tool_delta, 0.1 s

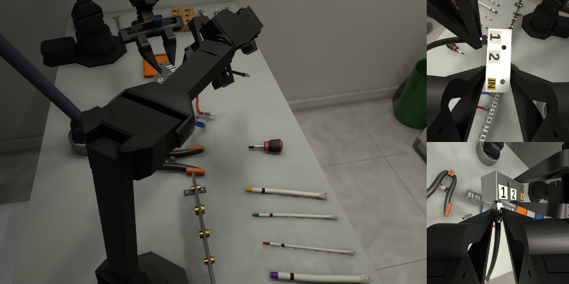R -61 432 584, -59 74 32, -38 -61 70, 10. L -114 439 608, 33 71 -62, -88 -2 -48, 30. Camera 672, 0 76 65, 100 0 0

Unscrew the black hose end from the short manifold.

R500500500468501488496 L500500500500500500496
